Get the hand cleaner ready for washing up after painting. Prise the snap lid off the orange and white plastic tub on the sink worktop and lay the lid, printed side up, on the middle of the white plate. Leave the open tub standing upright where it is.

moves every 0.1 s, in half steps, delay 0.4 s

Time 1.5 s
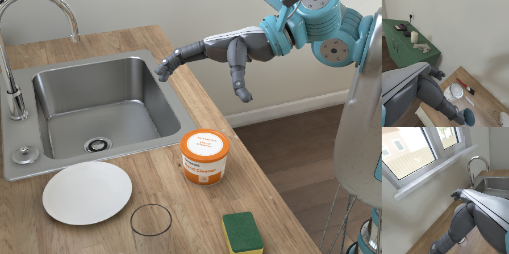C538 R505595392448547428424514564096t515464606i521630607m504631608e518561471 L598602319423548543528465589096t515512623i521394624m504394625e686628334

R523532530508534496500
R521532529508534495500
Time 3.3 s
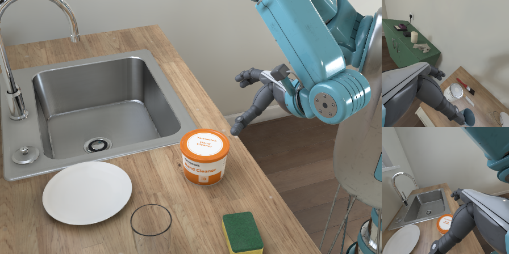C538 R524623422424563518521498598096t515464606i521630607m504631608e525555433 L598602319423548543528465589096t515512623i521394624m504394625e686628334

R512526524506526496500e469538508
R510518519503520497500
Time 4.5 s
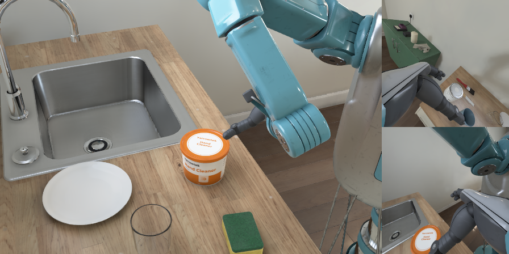C538 R530634433441564550557488581096t515464606i521630607m504631608e517566433 L598602319423548543528465589096t515512623i521394624m504394625e686628334

R499546497e508530486 L501548498e494552493
R499538502e500532496 L499538502e493544491
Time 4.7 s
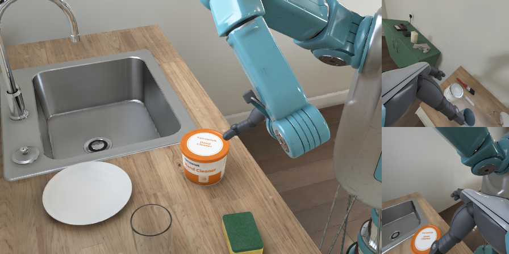C538 R530636433441564550557488581096t515464606i521630607m504631608e519564431 L598604319423548543528465589096t515512623i521394624m504394625e686630333

R501524503e499522504 L500520504e493530491
R501508503
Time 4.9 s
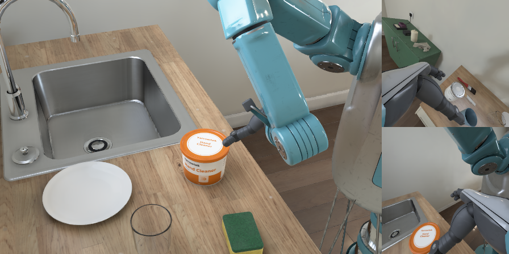C538 R530641433441563550557488581096t515464606i521630607m504631608e522566428 L598610318423548543528465589096t515512623i521394624m504394625e685636333

L502498501
hold
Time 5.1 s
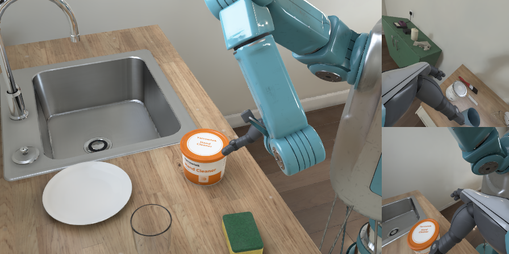C538 R530646433441564550557488581096t515464606i521630607m504631608e522569427 L598614318423548543527465589096t515512623i521394624m504394625e685641332

hold
hold
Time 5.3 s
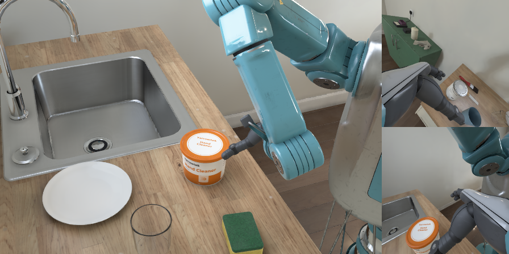C538 R530647433441564550557488581096t515464606i521630607m504631608e522571428 L598615319423548543527465589096t515512623i521394624m504394625e684642331

R488510508e481516512
R475522521e462534526
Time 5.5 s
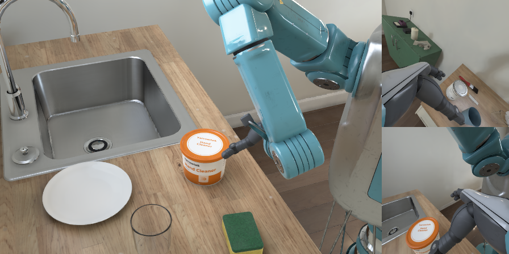C538 R530646433441564550557488581096t515464606i521630607m504631608e522570428 L598615319423548543528465589096t515512623i521394624m504394625e684642331

R460536532e459538536
R449546539
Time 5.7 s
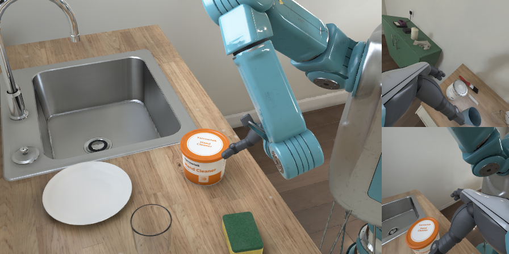C538 R530647433441564550557488581096t515464606i521630607m504631608e522571428 L598615319423548543528465589096t515512623i521394624m504394625e684642331

R447550540
R448552540
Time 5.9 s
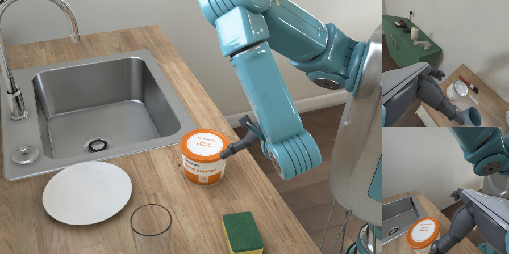C538 R528649435442564550557488581096t515464606i521630607m504631608e518574431 L598615319423548543528465589096t515512623i521394624m504394625e684642331

R458548533498500499500e482524519
R469540525t500503503i500497503m500497503e492516505
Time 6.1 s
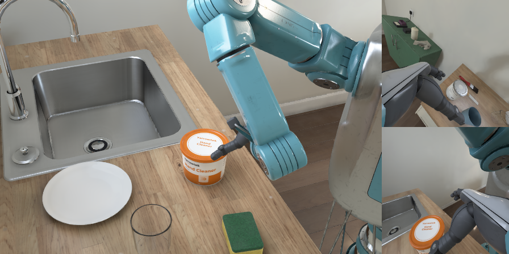C538 R522654439442564550557488581096t515464606i521630607m504631608e514578435 L598615319423548543528465589096t515512623i521394624m504394625e684642331

R481530516t500502502i500498501m500498501
R488524510t500507505i500494503m500496501
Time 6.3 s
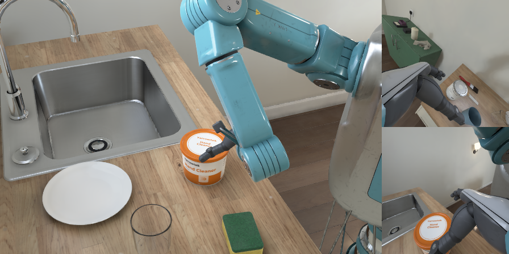C538 R517659444442564551557488581096t515464606i521630607m504631608e511582438 L598615319423548543528465589096t515512623i521394624m504394625e684642331

R492516505t500503503i500496503m500495503
R494510504t500503503m500496504
